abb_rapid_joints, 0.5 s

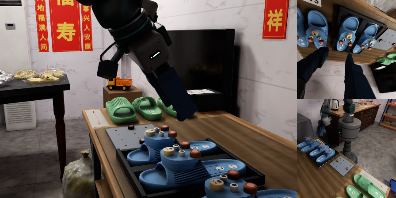R joints -22 24 136 -49 -20 48, 471 246 204, 40 44 -81, -48 85 23, 50. Torso joints 264. Camera 489 -287 322, -11 97 -22, 99 11 0
MoveAbsJ [-21.9,24.1,136.0,-48.7,-20.0,48.1], vmax, fine, tool0;
g_MoveTo 49.9;
Set_torso [263.6];

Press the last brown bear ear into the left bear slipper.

MoveAbsJ [-21.8,23.8,136.2,-49.6,-20.0,48.8], vmax, fine, tool0;
